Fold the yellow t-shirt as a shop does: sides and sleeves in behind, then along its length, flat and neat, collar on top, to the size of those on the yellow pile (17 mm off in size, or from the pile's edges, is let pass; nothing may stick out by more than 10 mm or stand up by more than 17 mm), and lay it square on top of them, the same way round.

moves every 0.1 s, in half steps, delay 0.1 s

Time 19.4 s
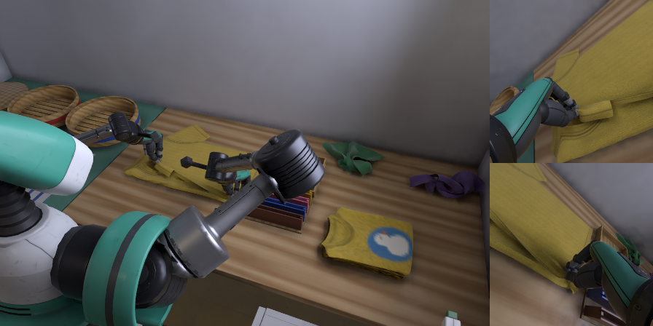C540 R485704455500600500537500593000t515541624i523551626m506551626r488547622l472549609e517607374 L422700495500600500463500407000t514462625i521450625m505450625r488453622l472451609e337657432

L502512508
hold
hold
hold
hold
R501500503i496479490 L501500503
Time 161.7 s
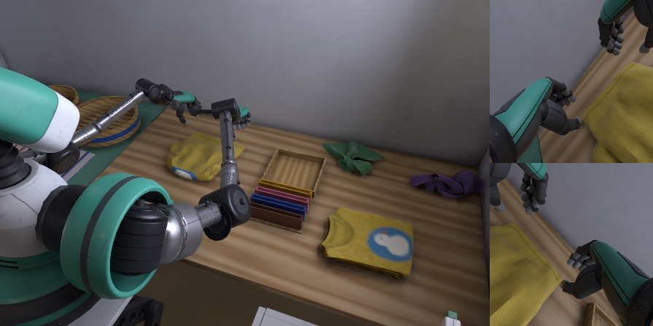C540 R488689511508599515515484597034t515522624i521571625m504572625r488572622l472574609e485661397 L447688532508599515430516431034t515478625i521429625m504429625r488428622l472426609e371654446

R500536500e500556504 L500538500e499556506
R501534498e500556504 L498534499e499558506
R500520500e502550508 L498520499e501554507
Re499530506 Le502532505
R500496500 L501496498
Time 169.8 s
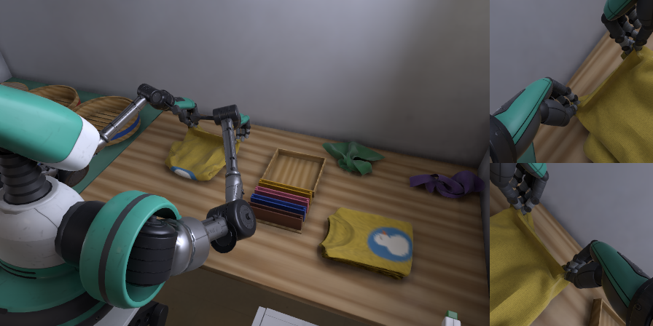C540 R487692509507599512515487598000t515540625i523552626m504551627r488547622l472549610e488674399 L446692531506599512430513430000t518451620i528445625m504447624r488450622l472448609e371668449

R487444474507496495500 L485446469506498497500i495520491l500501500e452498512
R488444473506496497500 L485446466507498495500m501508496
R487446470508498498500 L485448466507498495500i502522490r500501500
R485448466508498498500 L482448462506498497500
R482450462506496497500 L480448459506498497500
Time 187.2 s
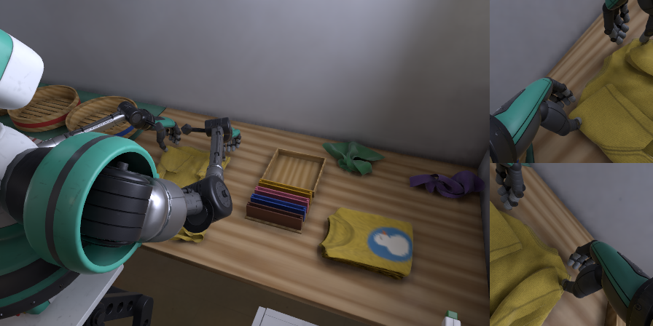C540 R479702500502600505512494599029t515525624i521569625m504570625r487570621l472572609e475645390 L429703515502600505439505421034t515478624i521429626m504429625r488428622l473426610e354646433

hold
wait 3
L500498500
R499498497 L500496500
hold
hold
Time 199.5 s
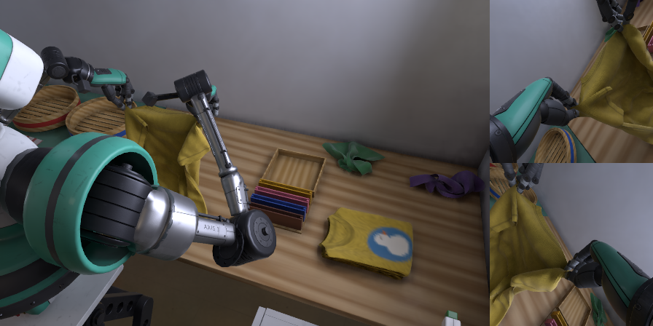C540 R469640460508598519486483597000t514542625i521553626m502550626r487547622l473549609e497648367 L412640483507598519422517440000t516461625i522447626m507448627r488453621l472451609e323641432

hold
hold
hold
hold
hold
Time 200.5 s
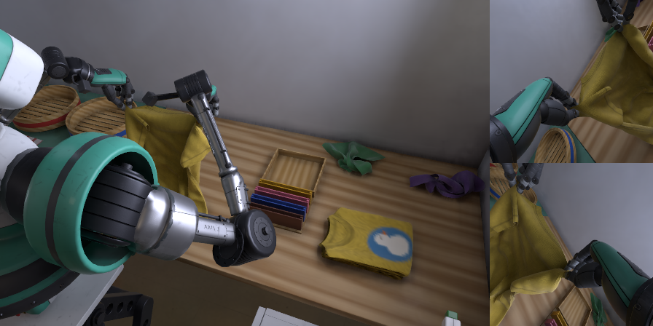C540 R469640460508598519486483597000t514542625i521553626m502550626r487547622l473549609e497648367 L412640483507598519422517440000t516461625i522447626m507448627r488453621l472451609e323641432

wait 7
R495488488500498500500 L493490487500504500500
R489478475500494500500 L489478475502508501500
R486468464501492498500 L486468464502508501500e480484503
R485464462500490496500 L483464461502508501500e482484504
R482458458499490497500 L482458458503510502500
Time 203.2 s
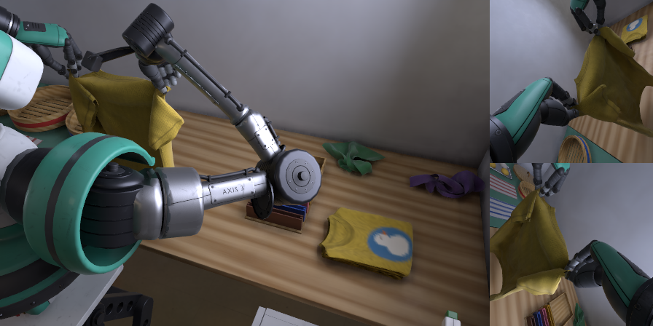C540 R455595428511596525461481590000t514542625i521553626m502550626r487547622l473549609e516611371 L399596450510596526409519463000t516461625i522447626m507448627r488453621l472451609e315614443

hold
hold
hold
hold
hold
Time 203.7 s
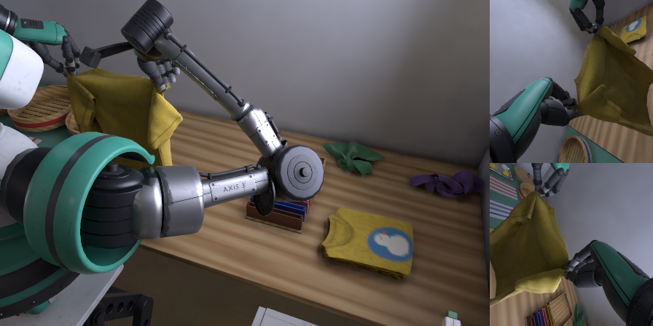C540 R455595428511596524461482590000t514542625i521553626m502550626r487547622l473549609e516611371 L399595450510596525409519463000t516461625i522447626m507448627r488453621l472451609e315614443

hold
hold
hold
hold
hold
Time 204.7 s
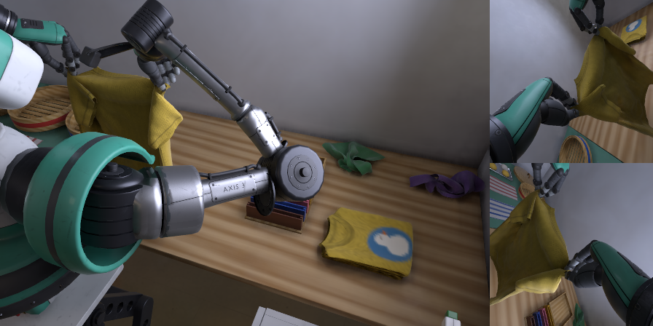C540 R455595428511596525461481590000t514542625i521553626m502550626r487547622l473549609e516611371 L399595450510596525409519463000t516461625i522447626m507448627r488453621l472451609e315614443

hold
hold
hold
hold
hold
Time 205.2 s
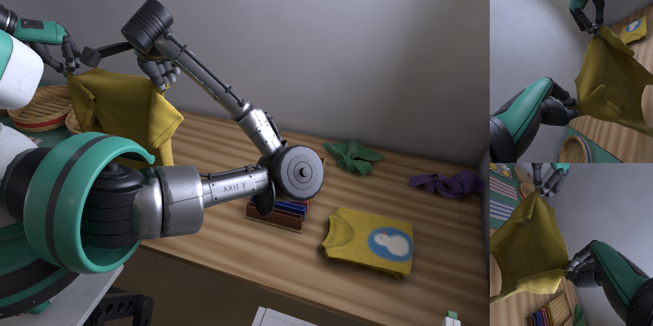C540 R455595428511596525461481590000t514542625i521553626m502550626r487547622l473549609e516611371 L399595450510596525409519463000t516461625i522447626m507448627r488453621l472451609e315614443

R496516491495498497500e508492486 L498516492497502505500
R493532484491498495500e515488474 L495532484497502510500
R493540484491498495500e512496475 L495540484497502510500
R497542489492498498500 L496540491498502508500
R500544500 L499544502497500505500
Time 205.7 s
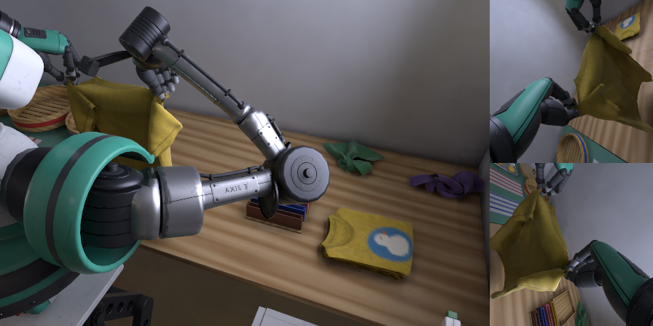C540 R453601425513597520459487590000t514542625i521553626m502550626r487547622l473549609e518609367 L398601447505597523408514464000t516461625i522447626m507448627r488453621l472451609e313615442

R506546510 L503546511
R509548521500502500500 L507546520500498500500
R512548527500504500500 L512544527501496498500
R515544534502506501500 L515544534499494497500
R517542539501508503500 L515542538500494496500
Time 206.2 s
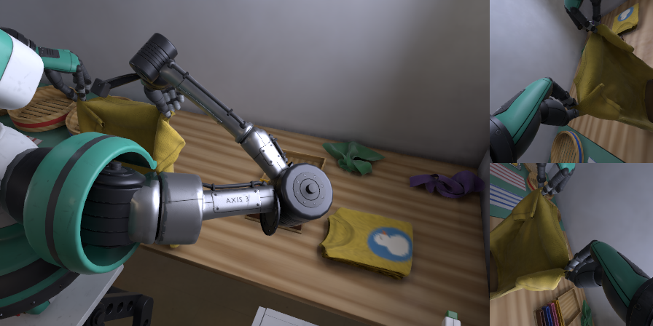C540 R455613429513597518460489591000t514542625i521553626m502550626r487547622l473549609e519615361 L399613451503597522408511463000t516461625i522447626m507448627r488453621l472451609e309621437

R519540543502508505500e491532491 L517540544498492495500
R520540546503510506500 L518540549498490495500
R521542548504510505500 L520540550499490493500
R523544549503510504500 L520542550499490493500
R521546548503510504500 L521542548498490495500
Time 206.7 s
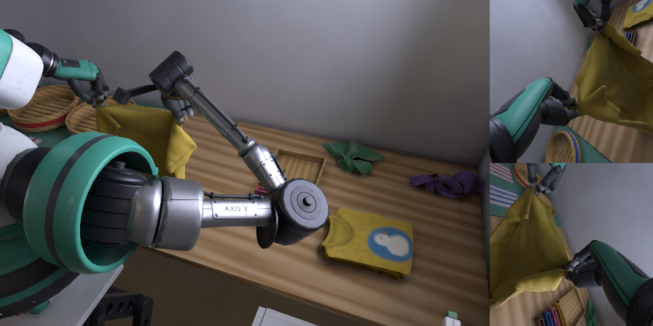C540 R460624440511598519468486594000t514542625i521553626m502550626r487547622l473549609e517622359 L404625463505598521412514455000t516461625i522447626m507448627r488453621l472451609e309626434

R521548548503510502500 L521546548500490496500
R521550548503510502500 L518548549500490496500
R519550547505512503500 L518548549500490496500
R519550547504512505500 L519550547500490496500
R519550547503510502500 L521550548502490497500
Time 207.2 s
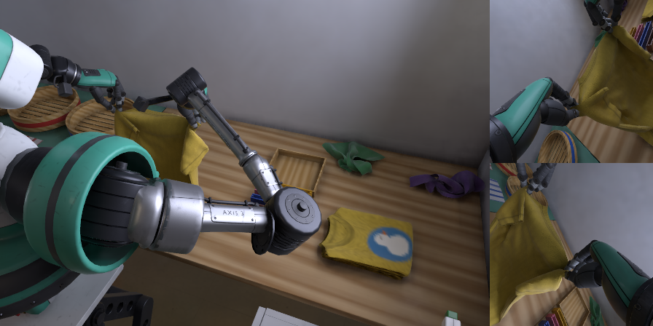C540 R465637453510598520477483596000t514542625i521553626m502550626r487547622l473549609e515628359 L409638476507598520417517448000t516461625i522447626m507448627r488453621l472451609e312632433

R522552547503510502500 L520550550502490497500
R521554548503510502500 L520552550500490496500
R521554548503510502500 L520552550500490496500
R521552548503510502500 L520552550502490497500
R521552548503510502500 L521550548502490497500
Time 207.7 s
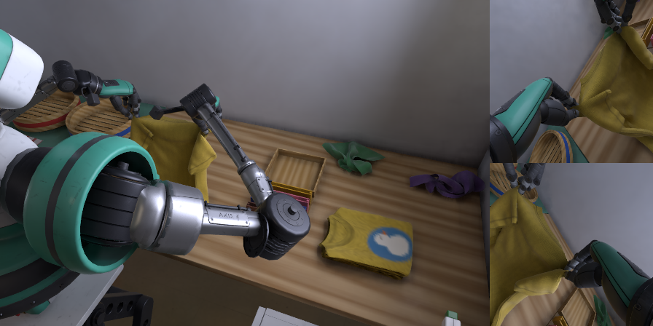C540 R471652466509597521486481597000t514542625i521553626m502550626r487547622l473549609e510634362 L414652488508598521422519440000t516461625i522447626m507448627r488453621l472451609e318638432

R521552548503510502500 L521550548502490497500
R519552547502510501500 L520550550502490497500
R519552547502510501500 L518550549502488497500
R519550547504510500500 L518548549502490497500
R520548546504510500500 L519548547502490497500
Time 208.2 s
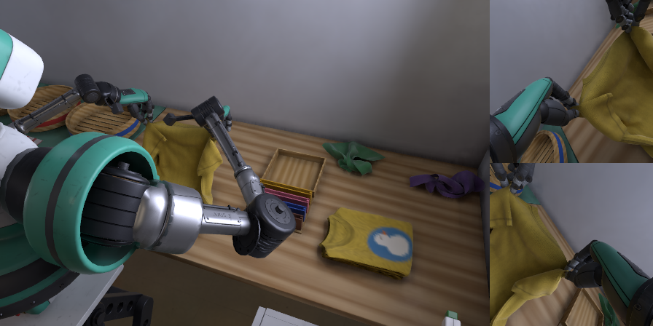C540 R476666478509597521495479598000t514542624i521553626m502550626r487547622l473549609e505639367 L419666501509597522428521434000t515461625i522447626m507448627r488453621l472451609e326642432

R520548546502510501500 L519546547502490497500
R518548545502510501500 L518548545501490498500
R518548542503508502500 L518546545501492498500
R518548542503508502500 L517546544502492497500
R516546541503508499500 L516544541502494497500
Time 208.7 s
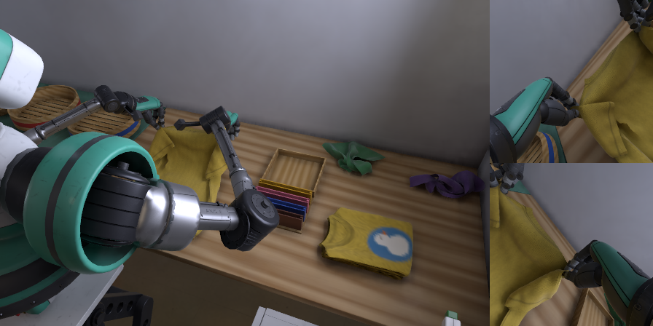C540 R481679490510597522503478597000t514542624i521553626m502550626r487547622l473549609e498642374 L424679513509597522434522428000t515461625i522447626m507447627r488453621l472451609e337645433

R517544539503506499500 L514544540501494498500m498514493
R516542537503506499500 L514540540501494498500
R515542534 L515540538504494497500
R514540533502504501500 L514540536
R514538533503504502500 L514538533501496498500t505463481
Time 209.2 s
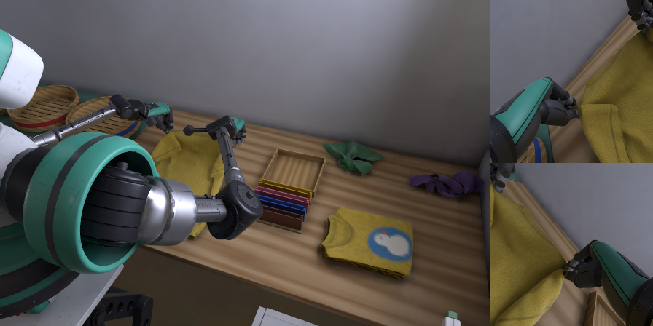C540 R485691500511597523508477597000t514542624i521553626m502550626r487547622l473549609e490643382 L428692523509597523438524425000t515460625i522447626m502451626r488453621l472451609e348644435

R513536530504504500500 L512534532501496498500
R511534529503504499500 L513534530
R510534526e474480538 L511532529503498499500
R510530524503502499500e475476536 L509528525
R508516514 L506516515501498498500
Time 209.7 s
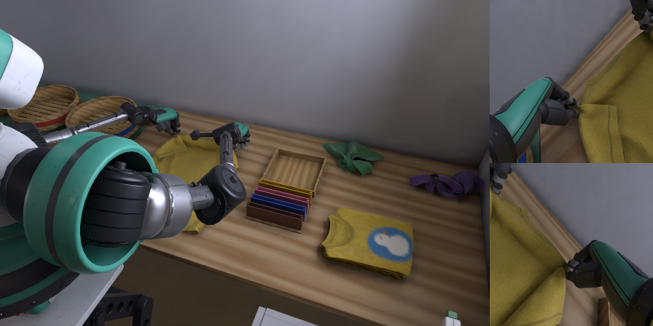C540 R488702508510597524510475596000t514542624i521553626m502550626r487547622l473549609e482640391 L431702531510597524440525424000t515460625i522447626m502451626r488453621l472451609e361640437

hold
R501500498
hold
hold
R503500504 L502500505503500499500
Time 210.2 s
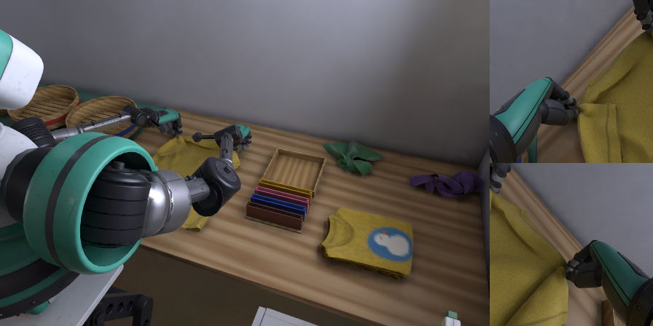C540 R489704510511596525511474596000t514542624i521553626m502550626r487547622l473549609e480638394 L432704533510596525441526424000t515460625i522447626m502451626r488453621l472451609e365637438

R503500506504500497500 L502500508505500498500
R504498509506500497500 L504498509506500497500
R504500509506500497500 L503500511506498497500
R503500511506500497500 L503498511505498498500
R504500509505500498500 L504498509505500498500
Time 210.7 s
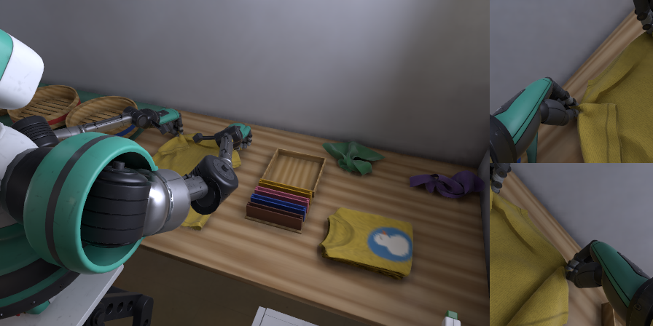C540 R490704512512595528510471595000t514542624i521553626m502550626r487547622l473549609e478637395 L433704535512595529442530425000t515460625i522447626m502451626r488453621l472451609e368636438

hold
hold
hold
hold
R502500501 L501500503t505464481m503510494
R503500504t504523489i499489494m502496496r499507501l498506501 Lt503476489i498514494m502503497r499495501l498494502
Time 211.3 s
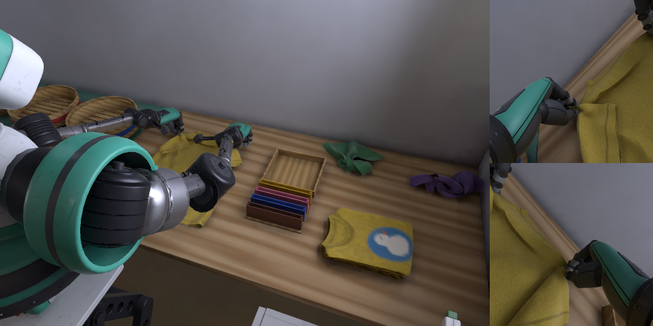C540 R490704513513594530510468594000t514542624i521553626m502550626r487547622l473549609e477637396 L433704536512594531442532425000t515460625i522447626m502451626r488453621l472451609e370635438

R503498506t502498498i500507499m502512499r499516501l497517501 L503498506t501501498i499495499m502488500r498482502l498483502
R503496506t501479500i501519500m501523501r500524501l499523500 L502498505t500519500i498481499m501480500r499478501l500477500
R503496506t501474501i501516500m502516500r500516500l501520499 L503496504t500524500i498479499m502478500r500481500l501482499
R501494507t500479501i500515500m501513499r501508499 L501498503t500521500i498482499r502489499l501491499e518484501
R500494504t500492500i500506500m501505499r501506499l502506499 L501494503t500508500i499494500r501494499l501494499e515486502
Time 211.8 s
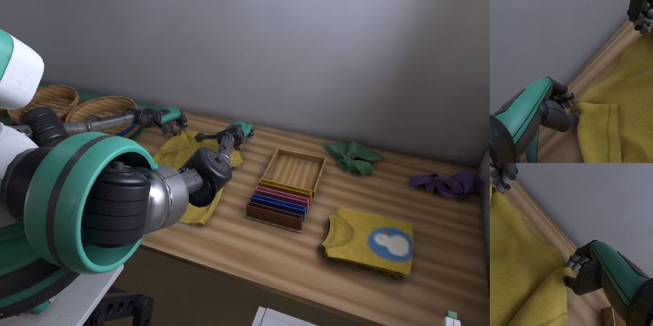C540 R491703514513594530510468594028t515527624i521569626m503570627r487569623l471571610e475634399 L434704537512594531442532425027t515474625i521431626m503432626r486431622l471429610e375631439

R500496504t500499500i500502500 Lt500501500e509492500
R501496503 L500498500l501497500
Li501501500r500499500
Lm500501500
hold
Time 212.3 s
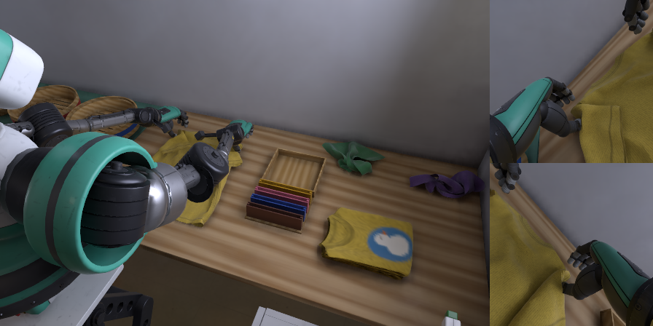C540 R491703515513594530510468594040t515519624i521574626m504574625r488575622l473577609e473633400 L434703537512594531442532425041t515481624i521425626m504425626r487425621l472423609e377628439

R500496500t500503500i500497500m500497500r500497500l500497500 L500496500t500497500i500503500m500503500r500503500l500502500
R500488500t500506499m500498499r500494500l500493500 L500486500t500496500m500501500r500507500l500507500e461528501
R498476499t500503500m500498500r500498500l500498500 L499476497t500488498i499507499m500503499e437542501
R497466496t500505499i500497499m500498499r500496500l500495500 L496472491t500499500i500502500m500501500r500501500l500502500e437536501
R497458494t500499500i500500499m500499500r500502500l500502500 L497460489i500499500r500497500l500497500e445526504
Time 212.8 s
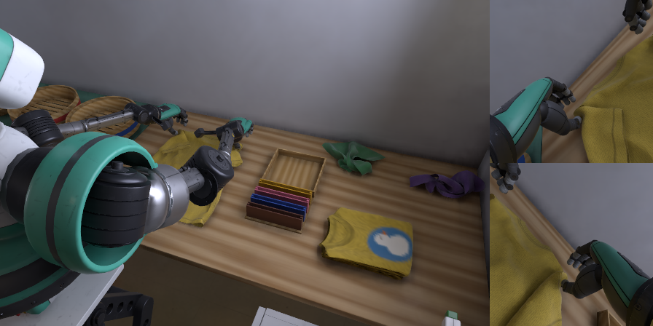C540 R491698515513594530510468594033t515524624i521571625m504572625r488570622l473572609e478635397 L434699537512594531442532425028t515473623i521431625m504428625r487431622l472429609e367634439

R497452489499498502500i500501500 L498454487497500501500
R498450487496494503500i500501501r500502500 L497452485495498502500
R502450480493488501500 L496452482489496503500
R503450474489484499500 L493454475486496504500
R502452467488484500500 L493454468486496504500
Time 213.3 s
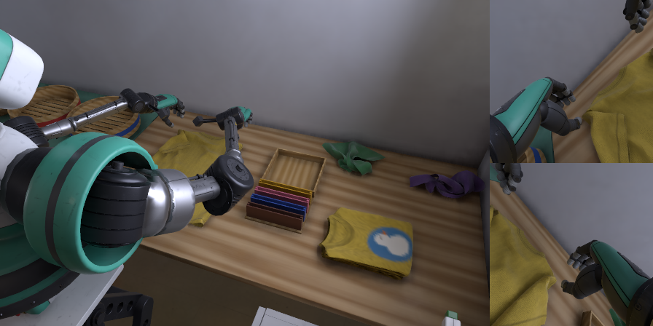C540 R491686512511595528505472596034t515522624i521571626m504571625r488572622l473574609e486635392 L433688534510596526443527422034t515478624i521429625m504428625r487428622l472426609e359637440

R504456461488484500500 L489460462485496506500
R507460458488484500500 L491464458485496506500
R508464457488484500500 L490468456486494504500
R509468459490486501500 L492474457486496504500
R508476461492488502500 L492480461488496505500
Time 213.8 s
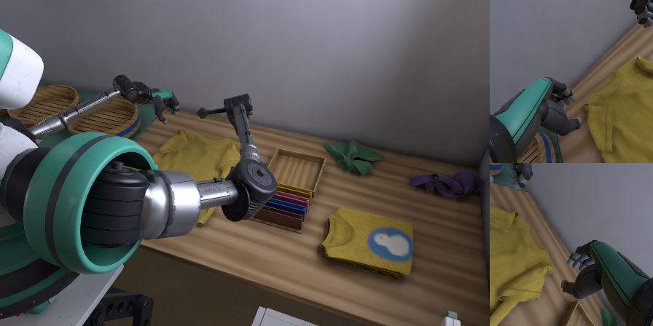C540 R492676501508598520491481598034t515522624i521571626m504571625r488572622l473574609e498632385 L430678523505599515446516417034t515478624i521429625m504428625r487428622l472426609e351639440

R505484471495492502500 L493488471492498502500
hold
R501498498 L499500497497500501500
hold
hold
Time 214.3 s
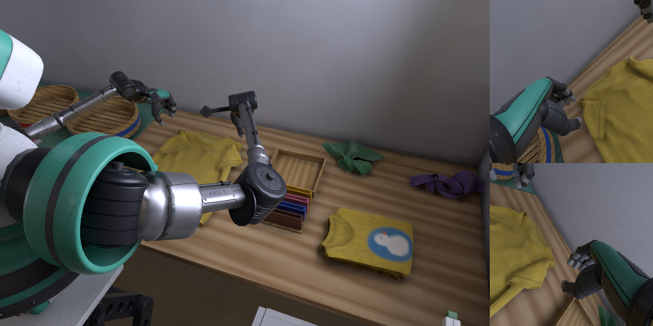C540 R493673496507598517486484598034t515522624i521571626m504571625r488572622l473574609e502631380 L429676518504599510447511416034t515478624i521429625m504428625r487428622l472426609e349639439

R500498496497496501500 L506498501500510500500
R503494490496492503500 L511496504501520498500
R507492488495490502500 L517494507501526498500
R505494487495488502500 L518494508501530498500
R506494485492486502500 L522494510501536498500
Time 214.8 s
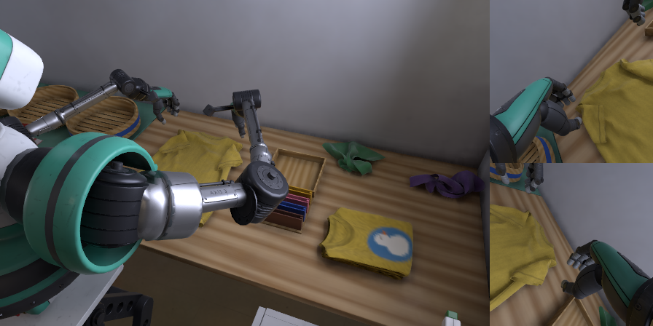C540 R494672494505599514481487597034t515522624i521571626m504571625r488572622l473574609e503630380 L432675519506599510435511425034t515478624i521429625m504428625r487428622l472426609e350638440

R507494483492486502500 L522496510501538498500
R507492483494486503500 L522494510499538497500
R507492483493486505500 L522492510499536497500
R507492483491486504500 L522492510501536498500
R505492487494488503500 L519494511501534498500
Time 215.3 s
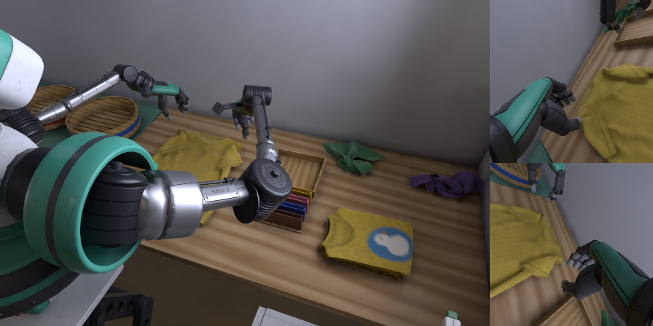C540 R495671489501600508468493595034t515522624i521571626m504571625r488572622l473574609e505628380 L438674521510599506414512451034t515478624i521429625m504428625r487428622l472426609e357631444

R504494489495490502500 L516496509501528498500
R501494489495492502500 L512496507503522499500
R501496494497494501500 L507498504502514501500
hold
L501498498500500500500
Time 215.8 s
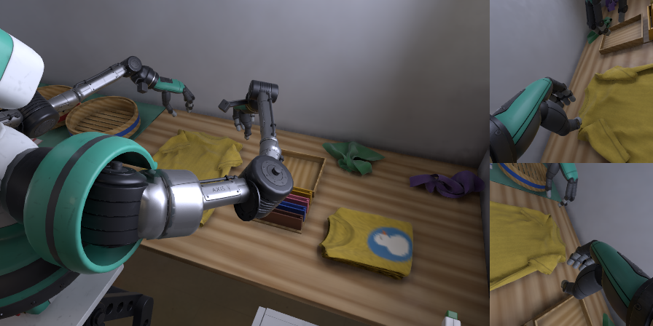C540 R496669487499600504461496592034t515522624i521571626m504571625r488572622l473574609e505627380 L442673523512599504405513470034t515478624i521429625m504428625r487428622l472426609e368622446

hold
hold
L500502500
R501510498e500512500 L500510500e503516499
R501526498e496536500 L500524500e504538497
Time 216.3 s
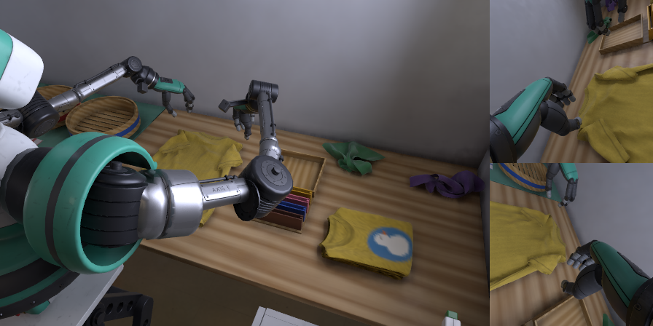C540 R496669487499600504461496592034t515522624i521571626m504571625r488572622l473574609e505626380 L442673523512599505406513470034t515478624i521429625m504428625r487428622l472426609e368622446

R498542499e492560502 L498542499e501556498
R499550502e489568503 L499552502e503560499
R500550500e494564503 L501550503e503560499
R500546500e496558503 L500546500e500560500
R500540500500500500500e498552503 L500538500e496558503
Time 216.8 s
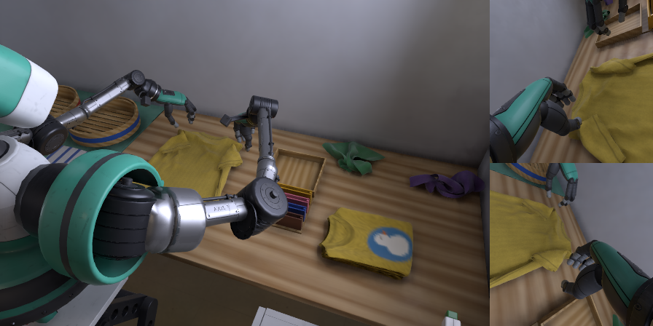C540 R496682487499600504461496592034t515522624i521571626m504571625r488572622l473574609e503641381 L442686523512599504406513470034t515478624i521429625m504428625r487428622l472426609e369635445

R500538500e500552504 L500538500e496558503
R500536500e501554503 L500538500e496560503
R500538500e501556503 L498538499e496562503
R500534500e501554503 L498532499e496560503
R500520500e503550504 L500520500e495556504
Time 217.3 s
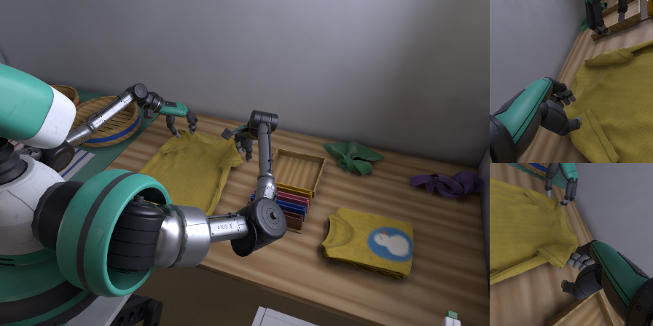C540 R496693487499600504461496592034t515522624i521571626m504571625r488572622l473574609e503655381 L442697523512599504406513470034t515478624i521429625m504428625r487428622l472426609e368651446

Re501532503 Le499534502
L500498500
hold
R499500497 L499500497
R499502497
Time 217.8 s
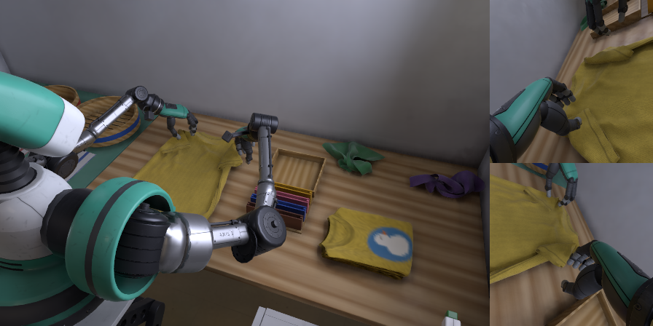C540 R496694487499600504461496592034t515522624i521571626m504571625r488572622l473574609e503662382 L442698523512599505406513470034t515478624i521429625m504428625r487428622l472426609e368659446

L500504500
L500510500
L501514498
L499518497
L498520499
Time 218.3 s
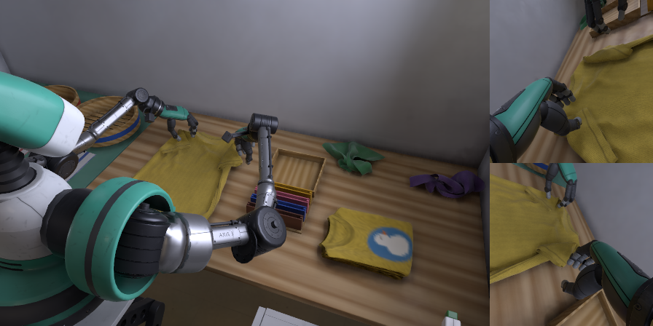C540 R496694487499600504461496592034t515522624i521571626m504571625r488572622l473574609e503662382 L442700523512599504406513470034t515478624i521429625m504428625r487428622l472426609e368659446

L500520500499500497500
L500516500
L498510499
hold
L500500500
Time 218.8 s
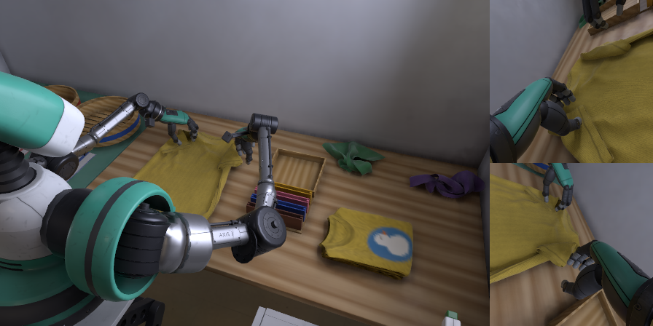C540 R496694487499600504461496592034t515522624i521571626m504571625r488572622l473574609e503662382 L442704523513599504406514470034t515478624i521429625m504428625r487428622l472426609e368660445

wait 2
L500500500
L500502500
L500504500
L500504500
L500504500
L500504500
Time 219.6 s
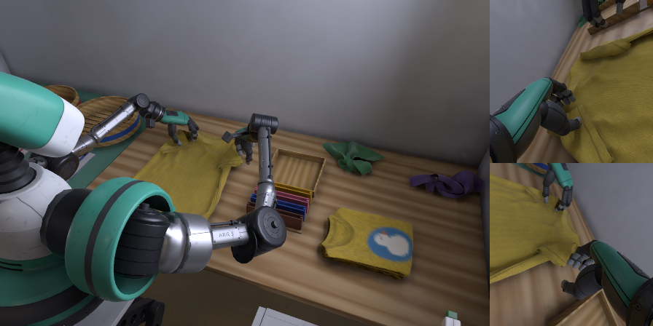C540 R496694487499600503461496592034t515522624i521571626m504571625r488572622l473574609e503662382 L442705523513599504406514470034t515478624i521429625m504428625r487428622l472426609e368660445

L500504500
L500504500
L500504500
L500504500
L500504500
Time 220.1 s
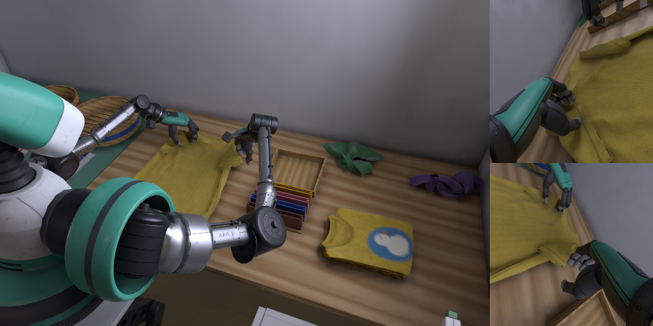C540 R496694487499600504461496592034t515522624i521571626m504571625r488572622l473574609e503662382 L442706523513599504406514470034t515478624i521429625m504428625r487428622l472426609e369660445

L500506500t499500500
hold
L501504498
hold
L500504500
Lt500499501
hold
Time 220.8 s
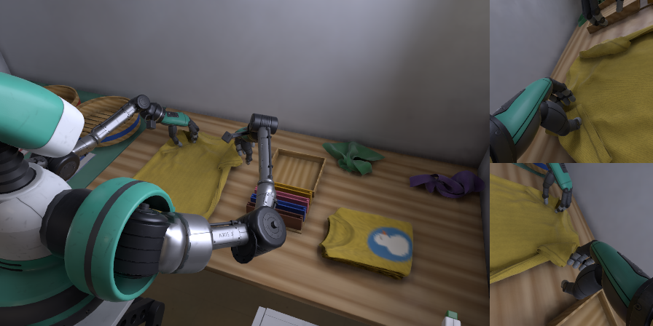C540 R496694486499600504461496592034t515522624i521571626m504571625r488572622l473574609e503662382 L442706523513599504406514470034t515478625i521429625m504428625r487428622l472426609e369660445

Lt500498500i500503500m500503500r500503500l500503500
L497506498t500493500i500505500m500505500r500505500l500505500
L494506499i500505500m500505500r500505500
L492504498i500505500m500505500r500505500l500505500
L495504497t500495500i500505500m500505500r500505500l500506500
L495504497t500495500i500505500m500505500r500505500l501506500
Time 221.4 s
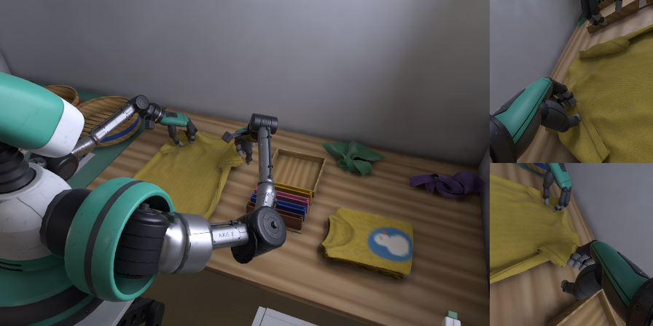C540 R496694487499600504461496592034t515522624i521571626m504571625r488572622l473574609e503662382 L441706522513599504406514470021t515471625i521435626m504435626r487435622l472432610e368661445

L493502496t500495500i500506500m500506500r500505500l501506500
L492502498t500495500i500506500m500506500r500505500l500506500
L494502499t500495500i500506500m500506500r500505500l500506500
L495500497t500495500i500506500m500506500r500505500l500506500
L493500496t500494500i500506500m500506500r500505500l500506500
